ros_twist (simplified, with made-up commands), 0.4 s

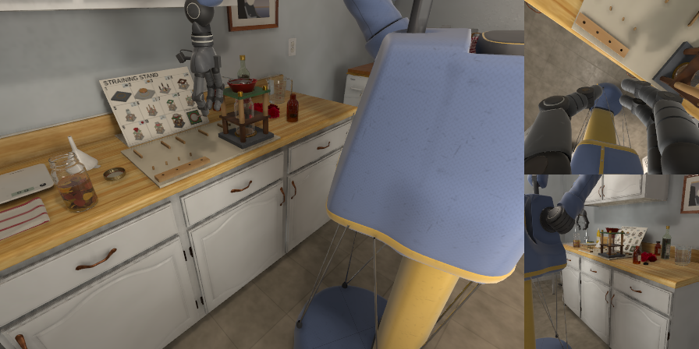R 579 149 1163, 6 -2 -100, 26 -96 4, 30, tips 0 -27 177, 15 25 178, -15 25 178. Base. Camera -36 776 1426, 48 -71 -52, -84 -54 -2

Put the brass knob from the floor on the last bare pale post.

twist: {linear: {x: -0.022, y: 0.104, z: -0.068}, angular: {x: -0.02, y: -0.02, z: 0.20}}
gripper: {position: 0.030}
thumb: {thumb_x: 0.000, thumb_y: 0.000, thumb_z: 0.000}
index: {index_x: 0.000, index_y: 0.000, index_z: 0.000}
middle: {middle_x: 0.000, middle_y: 0.000, middle_z: 0.000}
cmd_vel: {linear: {x: 0.000, y: 0.000}, angular: {z: 0.000}}
